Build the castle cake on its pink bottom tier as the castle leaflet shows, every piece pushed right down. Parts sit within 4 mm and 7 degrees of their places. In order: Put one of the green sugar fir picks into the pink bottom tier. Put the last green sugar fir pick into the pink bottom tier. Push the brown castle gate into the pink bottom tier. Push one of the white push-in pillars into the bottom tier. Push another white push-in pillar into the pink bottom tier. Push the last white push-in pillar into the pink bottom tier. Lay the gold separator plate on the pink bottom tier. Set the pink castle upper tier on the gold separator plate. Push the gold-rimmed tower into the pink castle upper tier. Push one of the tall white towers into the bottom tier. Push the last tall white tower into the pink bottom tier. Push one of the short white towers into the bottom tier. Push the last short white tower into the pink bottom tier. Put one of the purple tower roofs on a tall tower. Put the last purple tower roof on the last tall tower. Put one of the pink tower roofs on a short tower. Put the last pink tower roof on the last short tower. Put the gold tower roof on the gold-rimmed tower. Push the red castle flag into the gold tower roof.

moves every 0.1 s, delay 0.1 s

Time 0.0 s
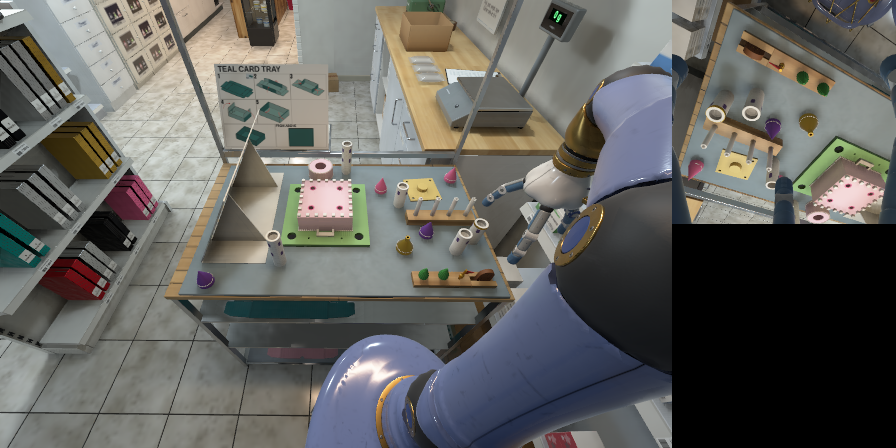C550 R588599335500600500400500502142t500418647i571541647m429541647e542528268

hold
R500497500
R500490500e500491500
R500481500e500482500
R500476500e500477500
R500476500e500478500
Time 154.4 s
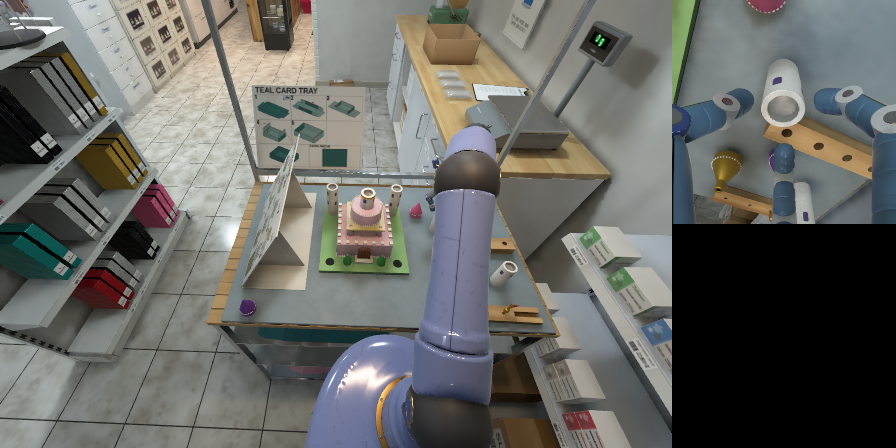C550 R583656400500600499600500495052t500466646i529517646m471517646e548567331

R500523500e498510506
R500521500
R500516500
R500509499
hold
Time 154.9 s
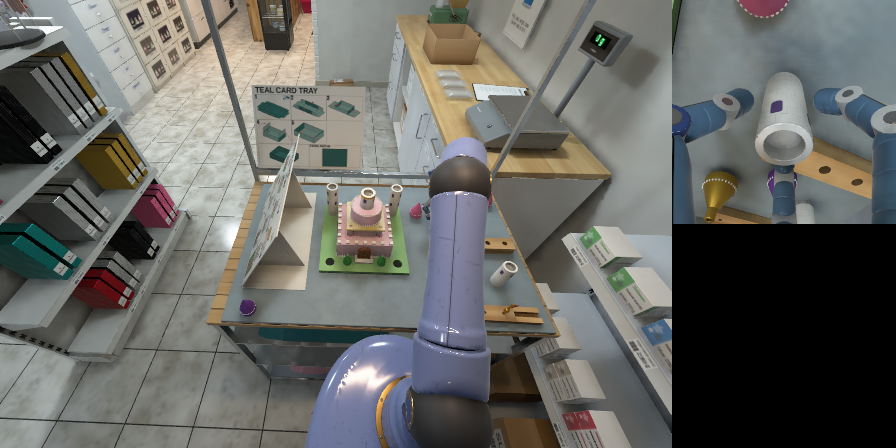C550 R583666400500600499600500495052t500466646i529517646m471517646e548572334

hold
Rt500501500i498499500m502499500
Rt500507500i493496500m507496500
Rt500511500i490494500m510494500
Rt500510500i491495500m509494500
Rt500501500i497498499m503498499
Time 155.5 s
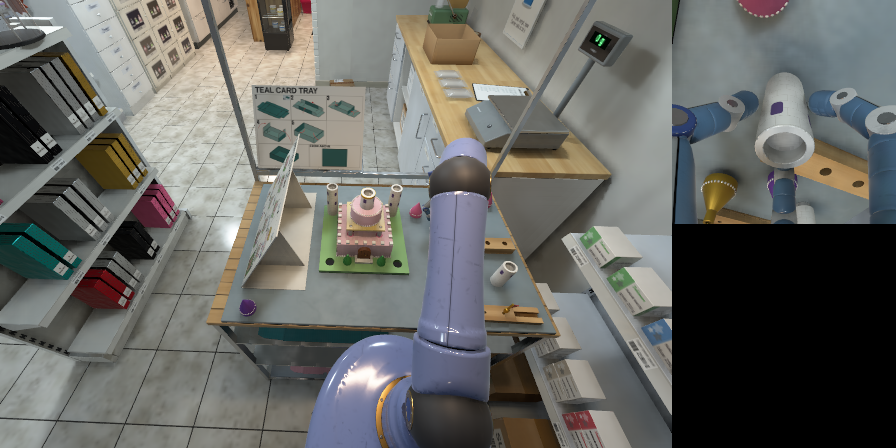C550 R583666400500600499600500495040t500472646i524514647m476514646e548572334

Rt500503498i493496496m507496496
Rt500509496i487492493m513492493
Rt500512495i485492493m515492493
hold
hold
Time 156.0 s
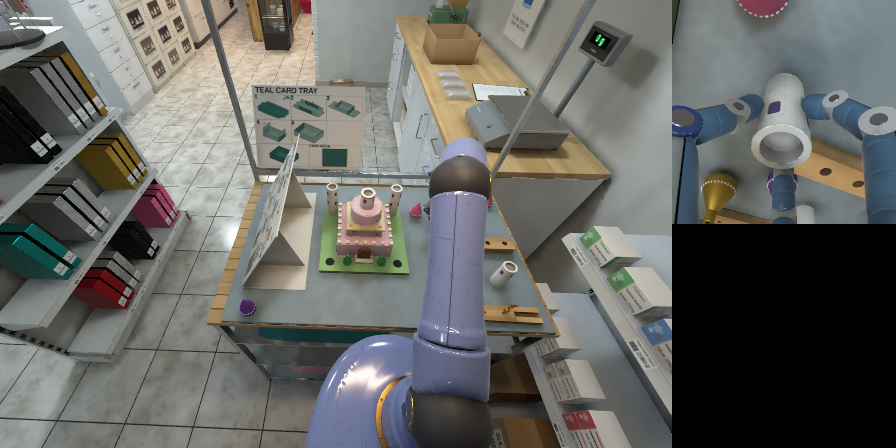C550 R583666400500600499600500495032t500475645i521511645m479512645e548572334

R500490500
R500480500
R500466500
R500456500
R500449500
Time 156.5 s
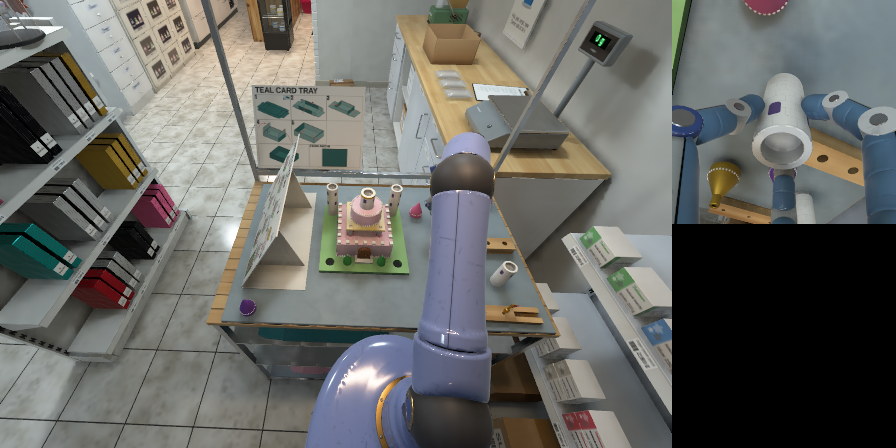C550 R583659400500600500600500494032t500475645i521511645m479512645e548568332

R500447500
R500446500
R500445500
R499446499
R495447496
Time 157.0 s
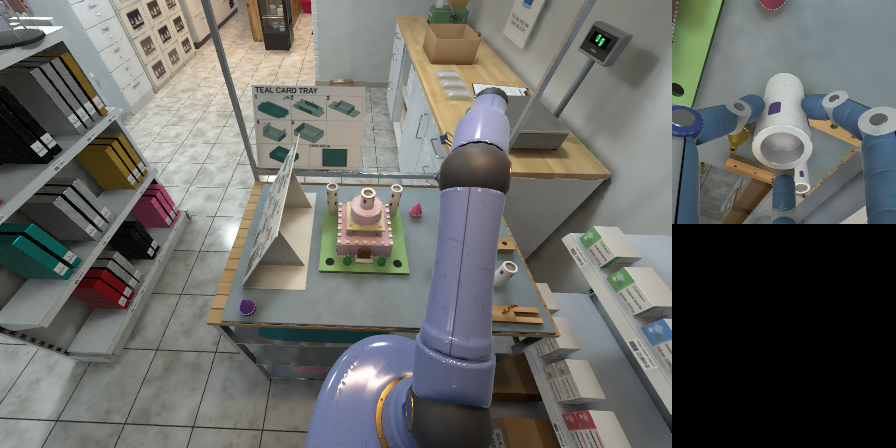C550 R583631400500600500600500495032t500475645i521511645m479512645e548561327

R485454490
R475462483
R465479476500497501500m513491494
R459498472500494501500
R457512471499492501500
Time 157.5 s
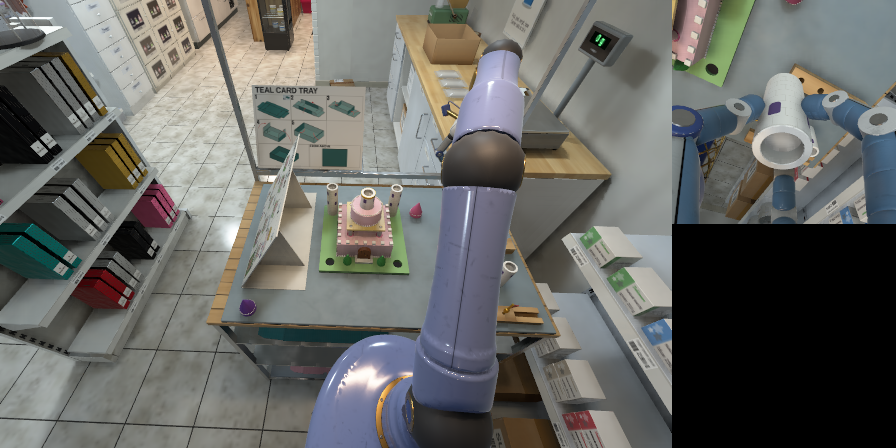C550 R574609393500600500600500496032t500475645i521511645m479512645e543550318

R458518472499492500500
R459521473499491500500
R458522472499490501500
R459522472499489501500
R459522472499489501500
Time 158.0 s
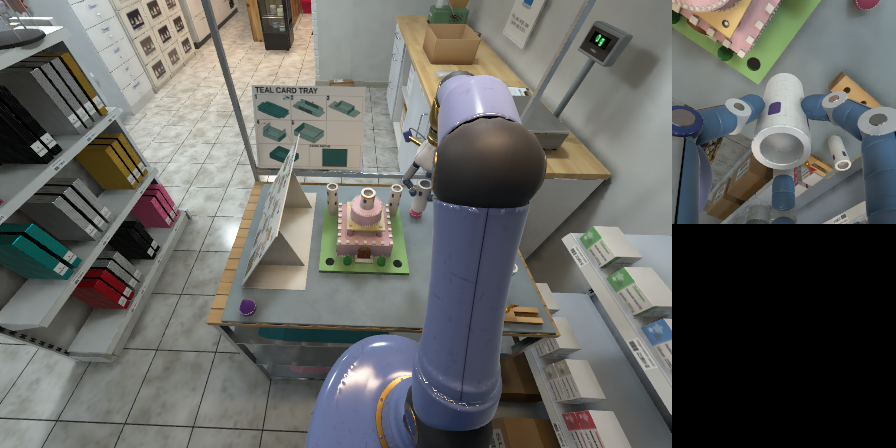C550 R551619378500600500599500512032t500475645i520511645m479512645e533538301

R459521472499489501500
R459521472499489501500
R459521472499489501500
R459522472499490501500
R459522473500490501500
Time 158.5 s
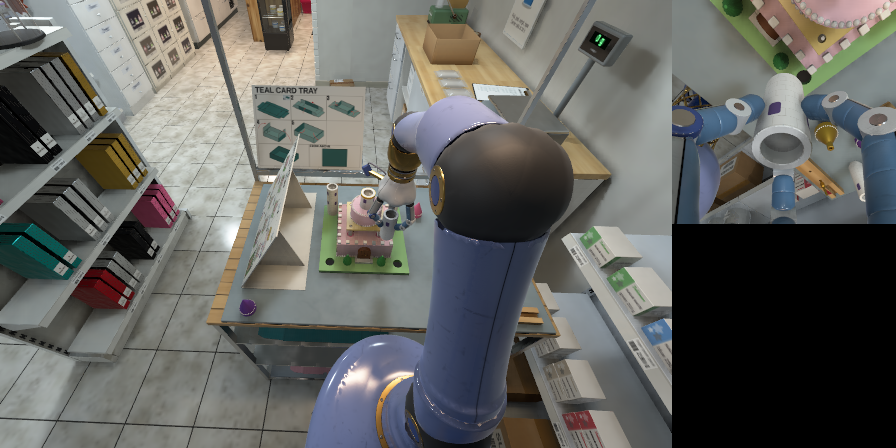C550 R527632362499600499594502534032t500475645i520511645m479512645e528533289

R458522473500490501500
R458522476499492501500
R458524483499493501500
R461524502500495501500
R464524519
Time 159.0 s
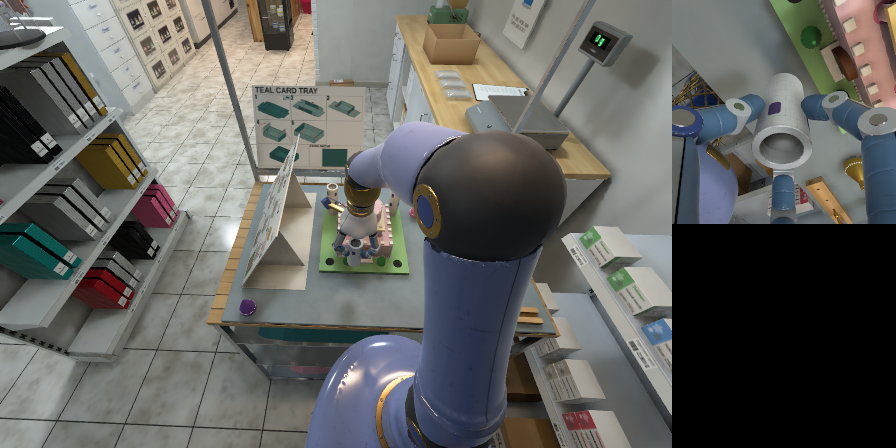C550 R505644350498600498588502548032t500475645i520511645m479512645e522534290

R472523531
R479521534500500501500
R488519526
R494518516i488492495m514492494
R498514507
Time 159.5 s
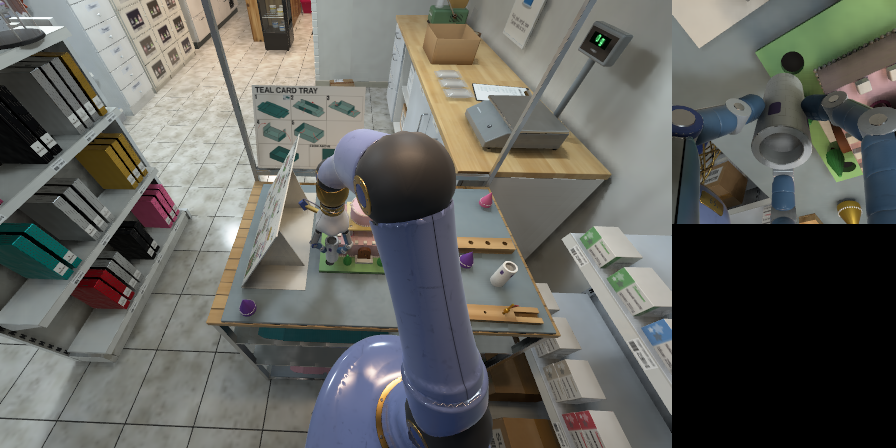C550 R493655363498600497587503549032t500475645i520511645m479512645e514542302

R500510502
hold
hold
hold
R500500501i486493494
hold
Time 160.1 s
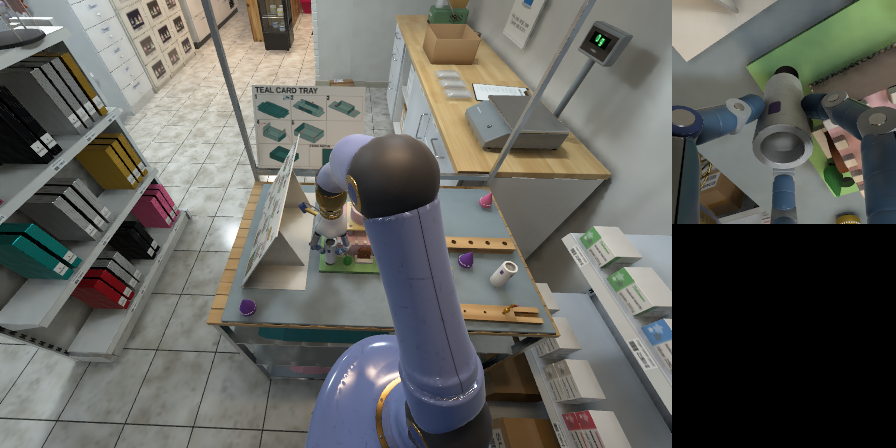C550 R493659365497600498587503549032t500475645i521511646m479512645e512545306

R499503501501500500500
R498506501502500499500
R498507501
R498506501
R499504500
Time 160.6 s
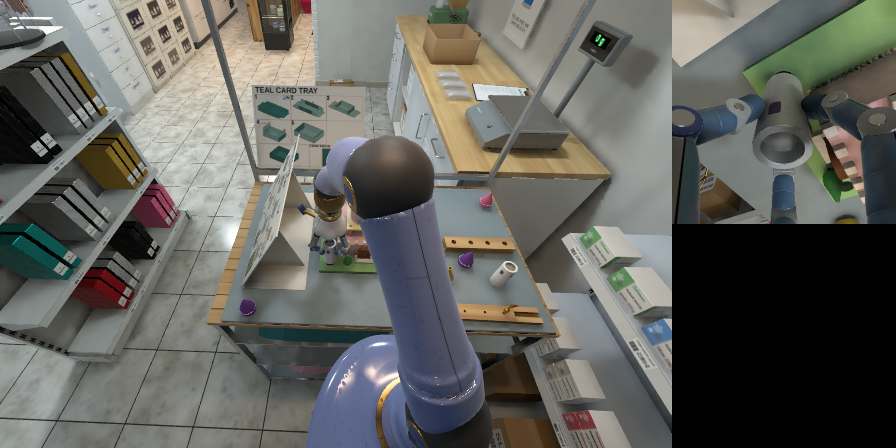C550 R492662365498600499587502549032t500475645i521511646m479512646e511546307

R500504500
R500505500
R500506500
R500507500
R500506500
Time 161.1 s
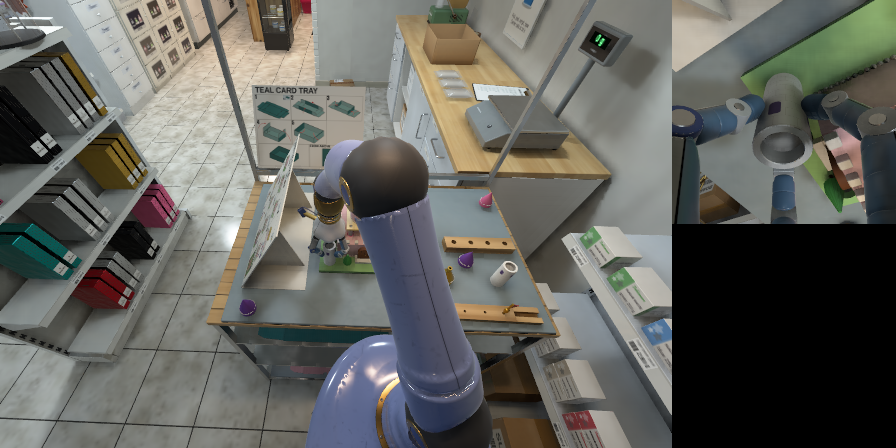C550 R492665365498600499587502549032t500475645i521511646m479512646e510547308

R500504500
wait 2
R500502500
R500501500t500508497i490494496m510493496
Rt500503499i497498499m503498499
Rt500499500i501500500m499500500
Rt500499500i501501500m499501500
Rt500498500i501501500m499501500
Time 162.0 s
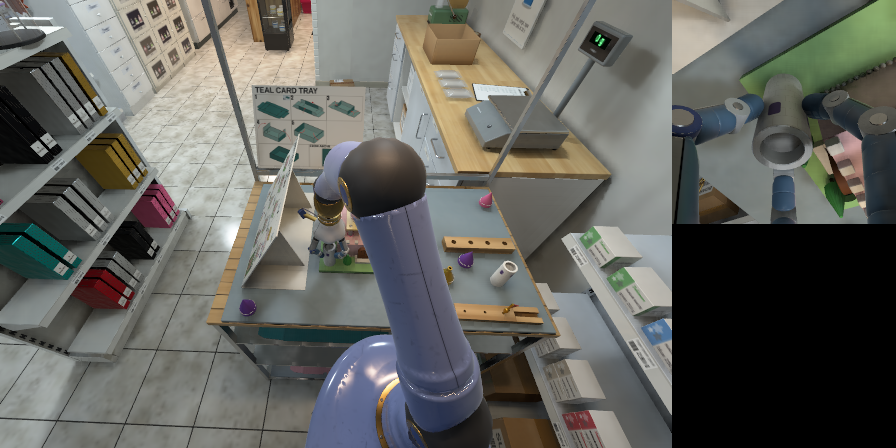C550 R492666365498600500587502549035t500474645i522512646m478513646e510548308

Rt500498500i502501500m498501500
Rt500497500i503502500m497501500
Rt500498500i502501500m498501500
Rt500498500i503502500m498502500
Ri503502500m498502500
Rt500498501
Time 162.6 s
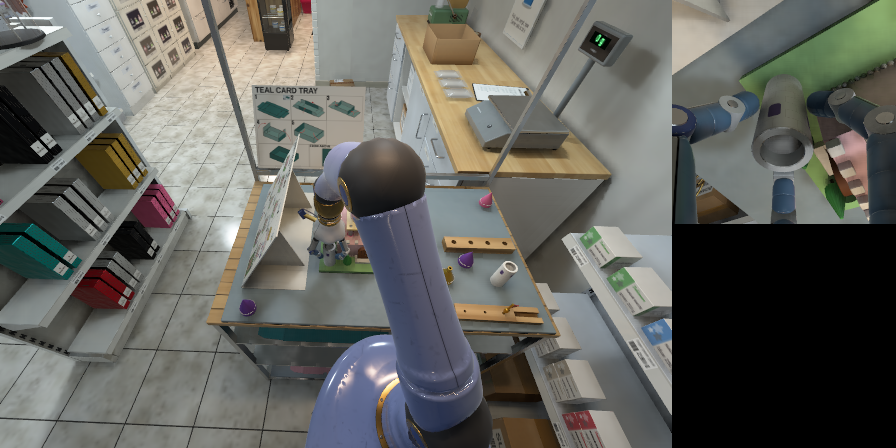C550 R492666365498600500587502549043t500470646i525514646m475515646e510548309

Rm498501501
hold
hold
R501491500
R502480499t500498500i502501501m499501500
R508470496500499500500
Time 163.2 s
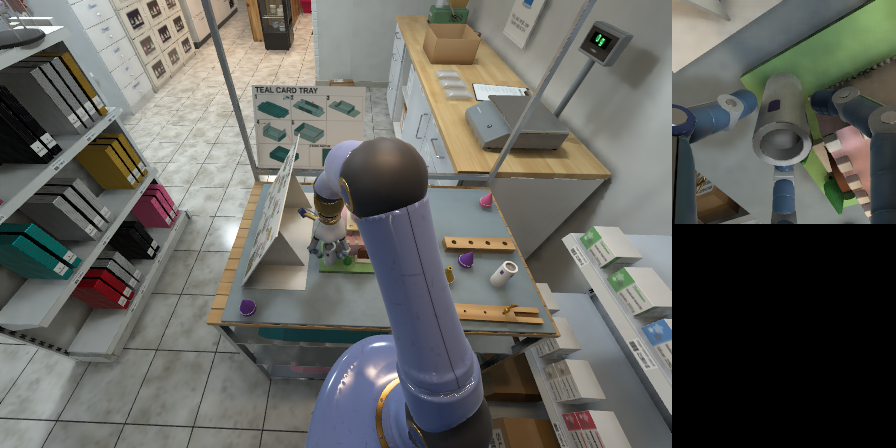C550 R492662365498600500587502549048t500468647i527515646m472516647e511546306

R516467492
R531476485500499499500i501501500
R544489480500498499500
R550496477499498500500
R550498477499498500500
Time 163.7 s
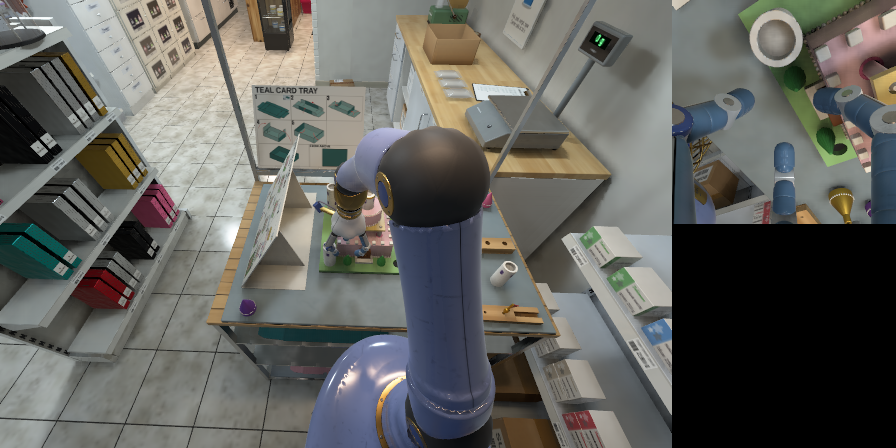C550 R509652357498600500586501551051t500467647i529517647m471517647e522537296

R551498477499497499500
R551498477499497499500
R551498479499497499500
R551498482
R553498485500497499500
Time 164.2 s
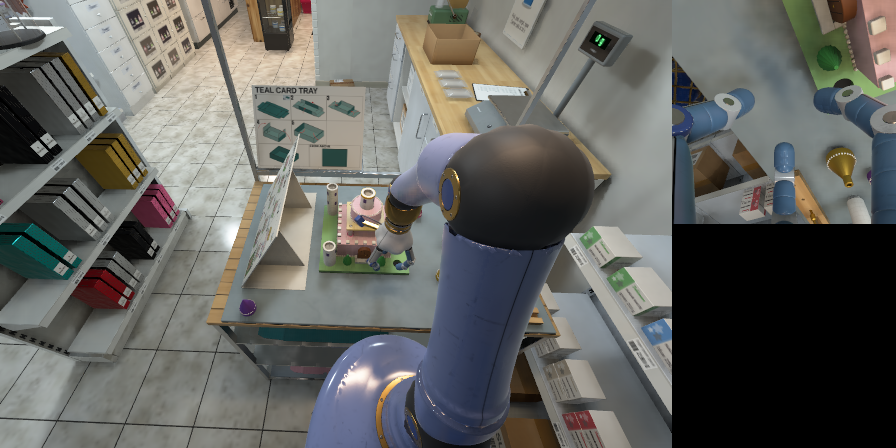C550 R534651347499600500583501555051t500467647i529517647m471517647e530533289

R554498488500497500500
R554497491500497500500
R555498494499497499500
R555498498499497498500
R555498501500497499500
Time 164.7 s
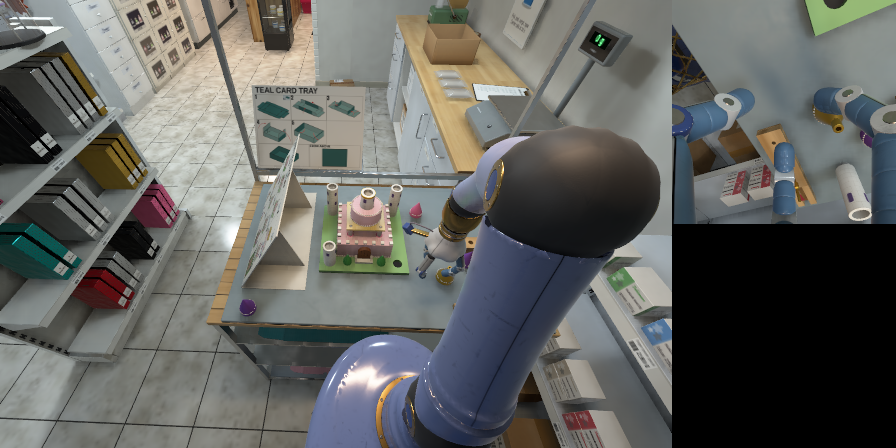C550 R562650342499600500580501560051t500467647i529517647m471517647e539532287

R555498503500497499500
R555498506500498499500
R554498508500498499500
R554498509500497499500
R554497509e520515521
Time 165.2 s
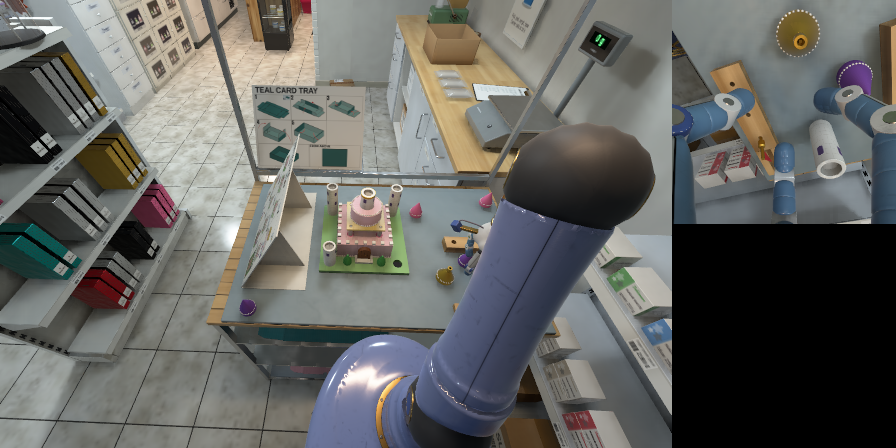C550 R595649346499600499577501564051t500467646i529517647m471517647e551538298

R553498509500498499500
R550502509500498499500
R544507508501498499500
R528513505
R512516502
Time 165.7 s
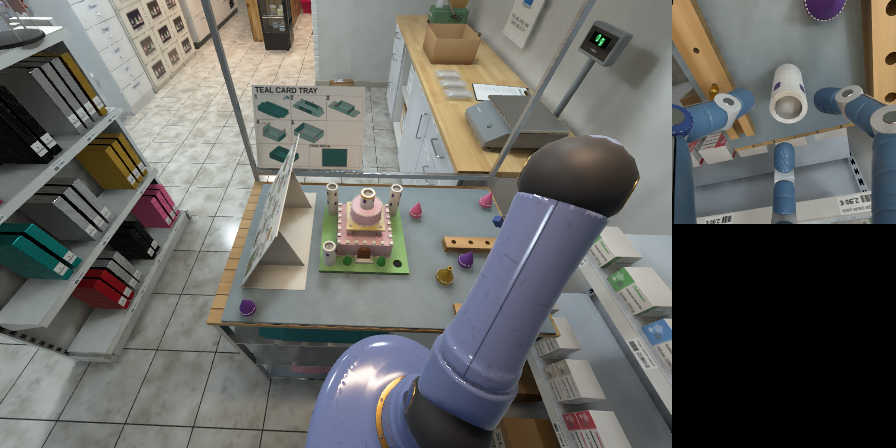C550 R617650350499600499575501567051t500467646i529517647m471517647e561545306

R502511501
hold
hold
hold
hold
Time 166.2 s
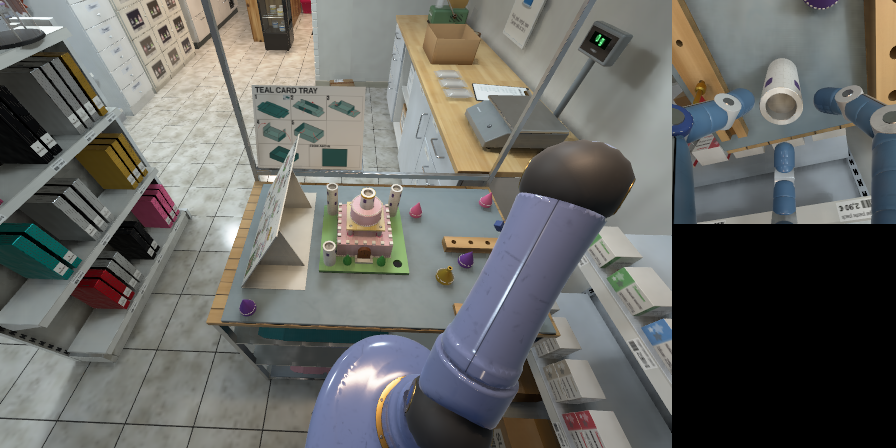C550 R619654350500600500575500567051t500467646i529517647m471517647e564548308

R499506499
R498514499
R499520499
R500523499
R500521499
